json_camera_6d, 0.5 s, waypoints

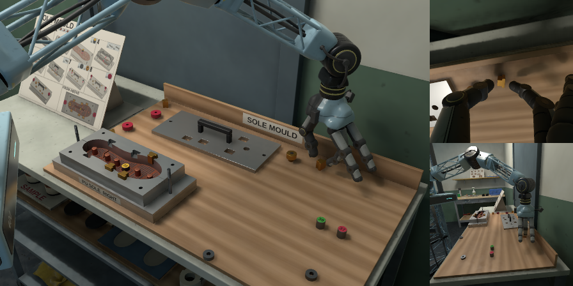R 281 30 1177, 0 84 55, 66 41 -63, 31, tips 0 -28 176, 30 125 157, 0 26 178, -30 125 157. Base. Camera 729, 0 -84 -55
{"arm": {"position": [0.281, 0.030, 1.177], "rotation": [0.753, -0.360, 0.550, 0.658, 0.411, -0.631], "gripper": 0.031, "thumb": [0.000, -0.028, 0.176], "index": [0.030, 0.125, 0.157], "middle": [0.000, 0.026, 0.178], "ring": [-0.030, 0.125, 0.157]}, "base": [0.000, 0.000, 0.000]}

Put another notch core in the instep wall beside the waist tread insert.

{"arm": {"position": [0.281, 0.041, 1.184], "rotation": [0.752, -0.362, 0.551, 0.659, 0.409, -0.631], "gripper": 0.022, "thumb": [0.000, -0.022, 0.175], "index": [0.030, 0.122, 0.158], "middle": [0.000, 0.020, 0.176], "ring": [-0.030, 0.124, 0.159]}, "base": [0.000, 0.000, 0.000]}
